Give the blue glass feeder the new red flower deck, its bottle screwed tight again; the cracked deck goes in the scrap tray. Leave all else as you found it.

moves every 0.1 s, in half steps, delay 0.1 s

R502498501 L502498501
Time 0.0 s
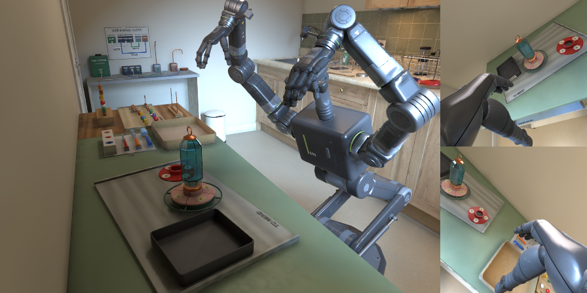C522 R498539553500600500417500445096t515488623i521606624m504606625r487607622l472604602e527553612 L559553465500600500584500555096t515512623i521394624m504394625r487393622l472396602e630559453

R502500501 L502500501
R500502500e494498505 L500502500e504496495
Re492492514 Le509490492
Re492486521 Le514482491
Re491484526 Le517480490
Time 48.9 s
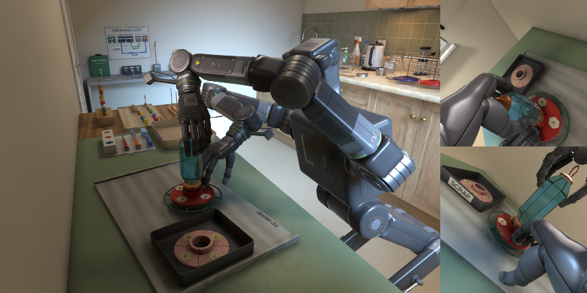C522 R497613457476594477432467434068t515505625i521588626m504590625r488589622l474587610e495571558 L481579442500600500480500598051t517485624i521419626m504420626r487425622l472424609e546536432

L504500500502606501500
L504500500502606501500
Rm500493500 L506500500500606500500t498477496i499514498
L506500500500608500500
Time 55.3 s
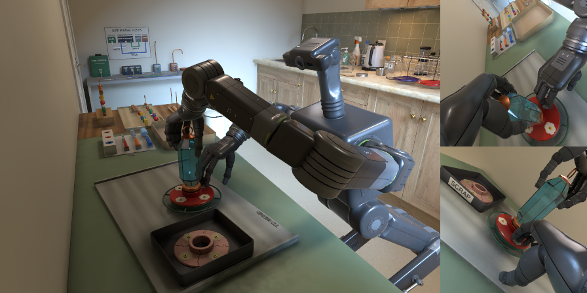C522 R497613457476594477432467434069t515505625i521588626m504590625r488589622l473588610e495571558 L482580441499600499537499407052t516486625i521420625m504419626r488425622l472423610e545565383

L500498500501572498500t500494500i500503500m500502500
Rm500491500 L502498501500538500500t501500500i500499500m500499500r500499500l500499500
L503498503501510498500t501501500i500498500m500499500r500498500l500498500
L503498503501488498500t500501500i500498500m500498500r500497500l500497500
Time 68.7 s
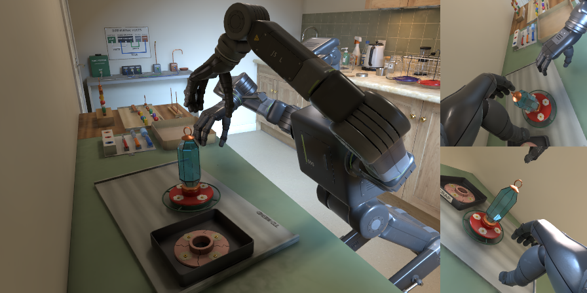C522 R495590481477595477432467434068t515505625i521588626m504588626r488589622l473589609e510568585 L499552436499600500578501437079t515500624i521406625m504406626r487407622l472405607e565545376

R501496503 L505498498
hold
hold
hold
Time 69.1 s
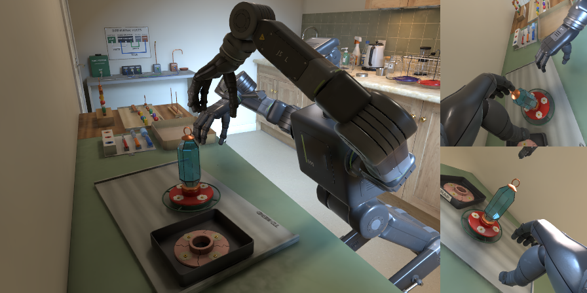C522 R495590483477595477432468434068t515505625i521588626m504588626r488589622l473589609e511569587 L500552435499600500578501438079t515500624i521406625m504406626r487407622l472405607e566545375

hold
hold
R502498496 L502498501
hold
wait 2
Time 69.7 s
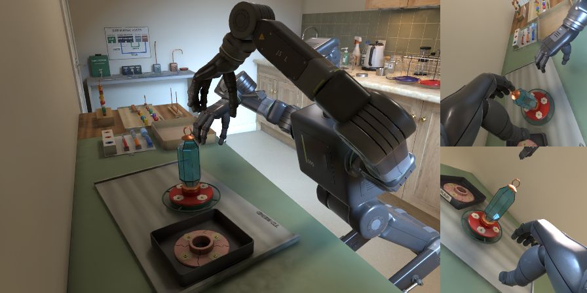C522 R495590482477595477432468434068t515505625i521588626m504588626r488589622l473589609e511569586 L500552435499600500578500438079t515500624i521406625m504406626r487407622l472405607e566545375

hold
hold
hold
hold
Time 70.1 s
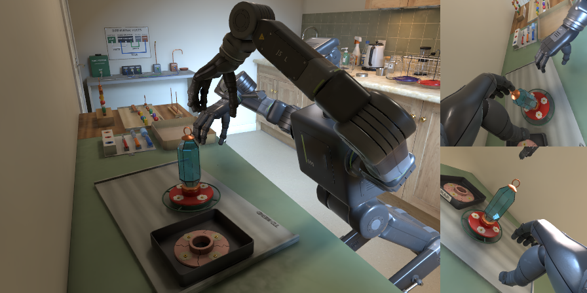C522 R495590482477595477432468434068t515505625i521588626m504588626r488589622l473589609e511569586 L500552435499600500578500438079t515500624i521406625m504406626r487407622l472405607e566545375

hold
hold
hold
hold
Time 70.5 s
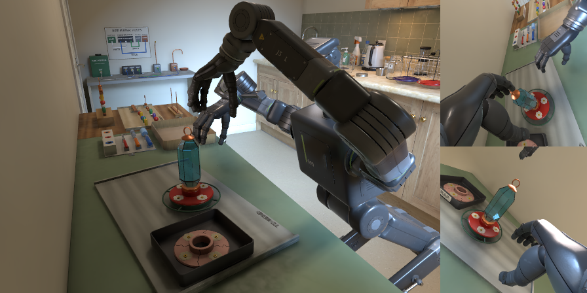C522 R495590482477595477432468434068t515505625i521588626m504588626r488589622l473589609e511569586 L500552435499600500578500438079t515500624i521406625m504406626r487407622l472405607e566545375

done
